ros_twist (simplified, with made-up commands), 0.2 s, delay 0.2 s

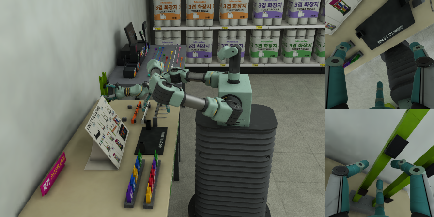R 863 -203 216, 99 6 -10, 6 -100 -1, 60, tips 0 -38 147, 33 19 147, -33 19 147. L 448 66 269, 0 0 -100, 0 -100 0, 142, tips 0 82 147, 71 -41 147, -71 -41 147. Base. Camera 128 1670 1052, 16 -89 -44, -99 -16 -3

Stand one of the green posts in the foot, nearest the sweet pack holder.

right_twist: {linear: {x: 0.000, y: 0.000, z: 0.000}, angular: {x: 0.00, y: 0.00, z: 0.00}}
right_gripper: {position: 0.048}
right_thumb: {thumb_x: 0.000, thumb_y: 0.011, thumb_z: 0.000}
right_index: {index_x: -0.007, index_y: -0.004, index_z: 0.000}
right_middle: {middle_x: 0.007, middle_y: -0.004, middle_z: 0.000}
left_twist: {linear: {x: 0.000, y: 0.000, z: 0.000}, angular: {x: 0.00, y: 0.00, z: 0.00}}
left_gripper: {position: 0.120}
left_thumb: {thumb_x: 0.000, thumb_y: -0.023, thumb_z: 0.002}
left_index: {index_x: -0.023, index_y: 0.014, index_z: 0.002}
left_middle: {middle_x: 0.023, middle_y: 0.014, middle_z: 0.002}
cmd_vel: {linear: {x: 0.000, y: 0.000}, angular: {z: 0.00}}
